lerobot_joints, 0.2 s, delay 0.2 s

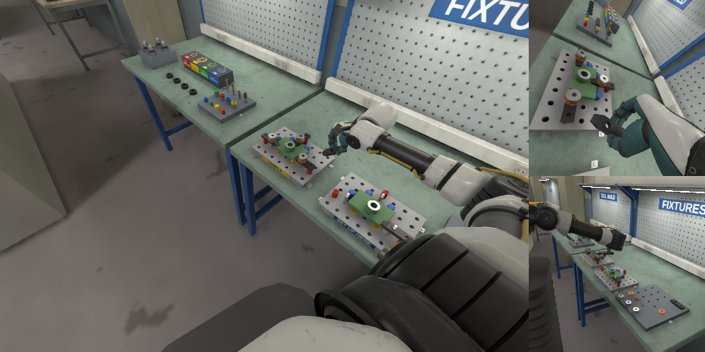R joints -9 69 97 51 -50 28, 437 -558 986, 0 0 -100, 97 -25 0, 21, tips 15 30 124, 24 66 125, 6 66 125, -10 42 56, -22 42 51. Torso joints 437. Base. Head -30 50. Camera 59 -45 1535, 56 -32 -77, -50 -87 0
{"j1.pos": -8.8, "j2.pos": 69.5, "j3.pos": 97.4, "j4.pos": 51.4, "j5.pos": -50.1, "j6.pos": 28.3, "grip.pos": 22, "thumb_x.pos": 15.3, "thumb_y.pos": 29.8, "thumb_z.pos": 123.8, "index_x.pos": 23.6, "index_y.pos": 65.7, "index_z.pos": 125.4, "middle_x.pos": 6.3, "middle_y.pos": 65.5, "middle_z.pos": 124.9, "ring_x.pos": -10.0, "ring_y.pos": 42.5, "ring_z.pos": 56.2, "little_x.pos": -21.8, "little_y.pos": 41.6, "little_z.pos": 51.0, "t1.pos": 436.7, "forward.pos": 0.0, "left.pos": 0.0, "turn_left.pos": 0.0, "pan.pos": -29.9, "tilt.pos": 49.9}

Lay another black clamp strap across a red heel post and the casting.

{"j1.pos": -15.9, "j2.pos": 81.1, "j3.pos": 98.0, "j4.pos": 85.9, "j5.pos": -38.8, "j6.pos": -11.4, "grip.pos": 6, "thumb_x.pos": 16.5, "thumb_y.pos": 48.9, "thumb_z.pos": 117.8, "index_x.pos": 22.5, "index_y.pos": 56.6, "index_z.pos": 123.0, "middle_x.pos": 5.6, "middle_y.pos": 55.1, "middle_z.pos": 120.9, "ring_x.pos": -10.3, "ring_y.pos": 41.9, "ring_z.pos": 56.4, "little_x.pos": -21.1, "little_y.pos": 40.8, "little_z.pos": 51.4, "t1.pos": 436.7, "forward.pos": 0.0, "left.pos": 0.0, "turn_left.pos": 0.0, "pan.pos": -29.9, "tilt.pos": 49.9}
